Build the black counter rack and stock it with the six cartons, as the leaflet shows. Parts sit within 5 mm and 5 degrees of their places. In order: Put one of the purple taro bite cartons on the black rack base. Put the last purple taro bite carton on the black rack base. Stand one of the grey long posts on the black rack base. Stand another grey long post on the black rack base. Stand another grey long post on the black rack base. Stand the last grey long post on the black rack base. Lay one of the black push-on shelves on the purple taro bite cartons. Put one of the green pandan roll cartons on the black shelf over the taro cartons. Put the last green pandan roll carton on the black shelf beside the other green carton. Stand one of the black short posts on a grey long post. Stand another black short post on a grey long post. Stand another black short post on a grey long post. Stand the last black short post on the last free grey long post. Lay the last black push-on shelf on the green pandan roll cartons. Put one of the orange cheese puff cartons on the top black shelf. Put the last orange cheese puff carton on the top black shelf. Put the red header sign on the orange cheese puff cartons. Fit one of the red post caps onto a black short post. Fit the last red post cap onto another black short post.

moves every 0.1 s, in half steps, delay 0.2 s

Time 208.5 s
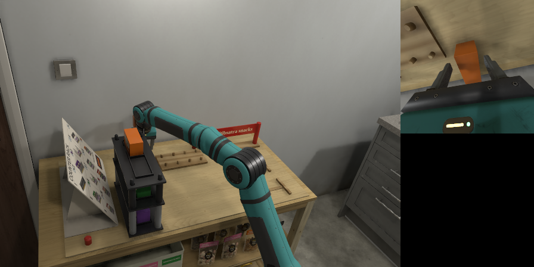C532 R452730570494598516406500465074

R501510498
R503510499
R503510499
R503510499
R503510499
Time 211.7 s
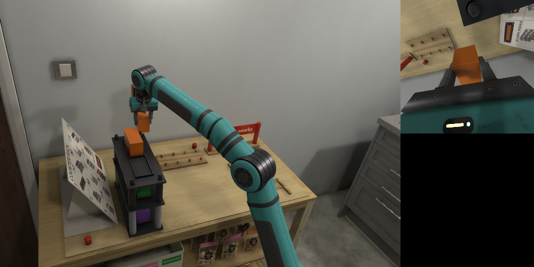C532 R456676547494599516406500465050

R515388420
R517390417
R518396408499498502500
R519404400
R521416392500498500500
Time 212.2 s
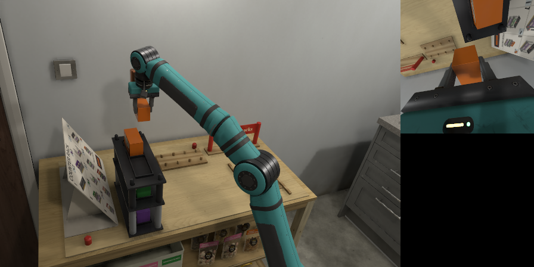C532 R458654532494598516407500464050

R520430383500498500500
R522446375
R524460370500498500500
R526476366500498500500
R526492366500498500500
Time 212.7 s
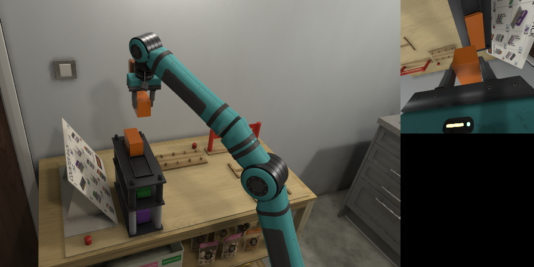C532 R462637506493598516407500462050

R525518372
R522544379499498502500
R518574399
R515598424499498502500
R511610453
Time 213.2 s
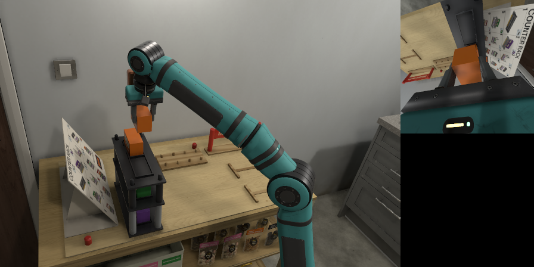C532 R467638481493598516408500461050

R508610475
R505594489
R504570495
R503546497
R503526497
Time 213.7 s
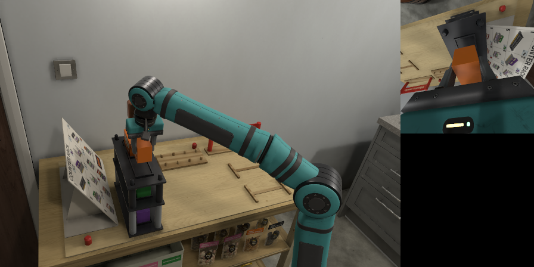C532 R468661470493598516408500461050

R503514497
hold
hold
R503496499
hold
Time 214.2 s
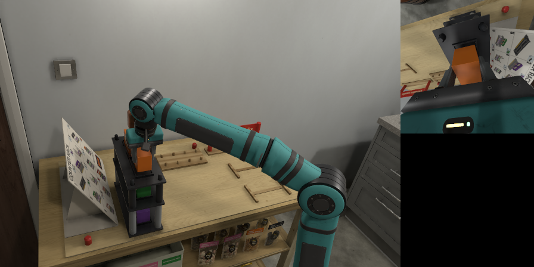C532 R468668470493598516408500461050

hold
R503498499
R503502499
R503506499
R503510499501500498500
R503510499
R501510498
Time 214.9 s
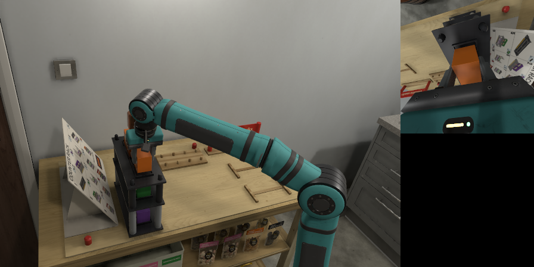C532 R468670470493598516408500461050

R503510499
R503510499
R503510499
R503508499
hold
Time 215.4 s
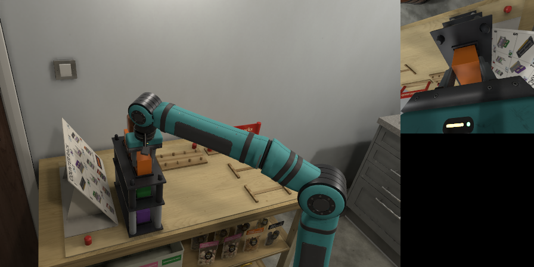C532 R468672470494599516408501461050

hold
hold
R503496499500500500514
R503490499
R503468499
R503444499
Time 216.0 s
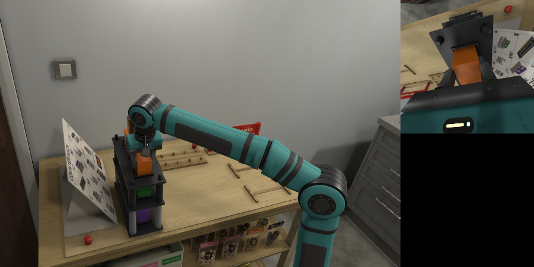C532 R468673470494598516408500461064

R506416502
R514404513500504500500
R534430543500514500500
R557472576500524500495
R573510598502530501500
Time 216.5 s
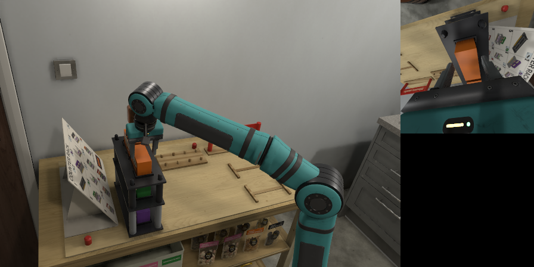C532 R469661471494598516408500461064

R580524604502534501493
R579528605502534501500
R579530606502534499500
R580530607502534498500
R580530606502534498495
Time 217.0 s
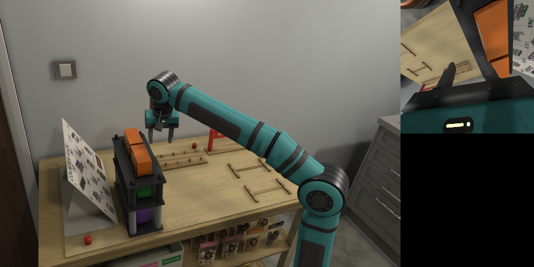C532 R484662493497598517401500484057

R581530605502534500500
R580530607502534500500
R580532607502534498500
R579532607502534498496
R579530605502534500500
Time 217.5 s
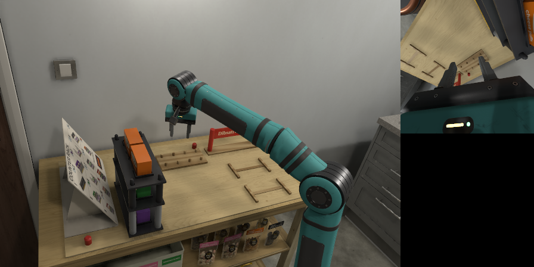C532 R501669516502598518400500509052

R579528604502534500497
R579528605502534500500
R579530605502534499500
R580532606502534499500
R580530606504534499496
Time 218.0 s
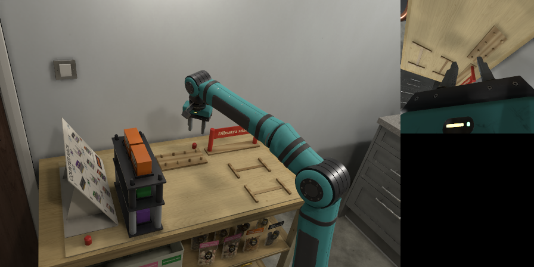C532 R517676539507598517406500534045

R579530605504534498500
R578530606502534499497
R580530604502534499500
R579530606502534499500
R579530604502534499500
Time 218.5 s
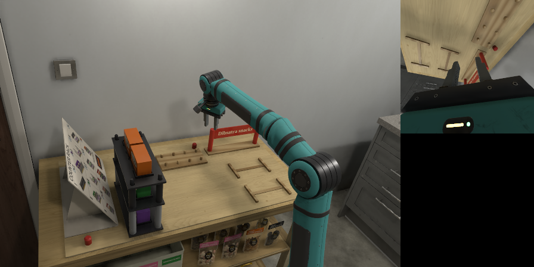C532 R534683562511598515418500557038

R578530604502534499496
R579530604501534499500
R578530603501532499497
R578530602501532499500
R577530601501532498500
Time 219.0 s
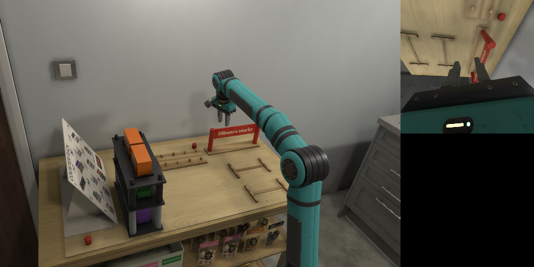C532 R551690585515598513435500576031

R572528595501532498500
R564524585503528499500
R549518566503522499500
R536512547503516499497
R523506529501510498500
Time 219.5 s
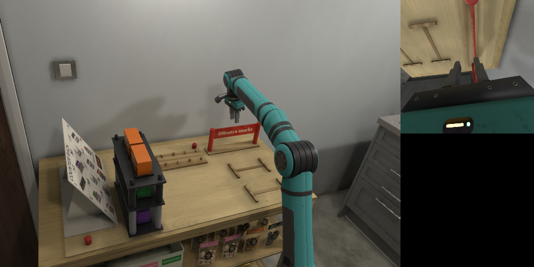C532 R566697606518598509454500589031

R514504518
R507500508500504500500
R504498502500502500500
hold
hold
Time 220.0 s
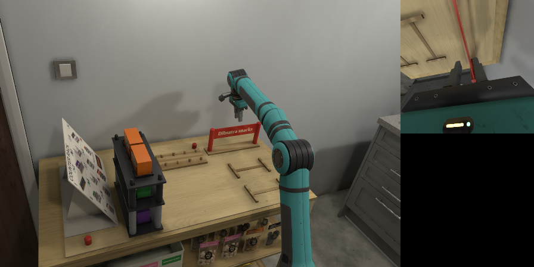C532 R570698612519598508460500592028

R501498498
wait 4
R499498497
hold
hold
hold
R499520497
R499544497
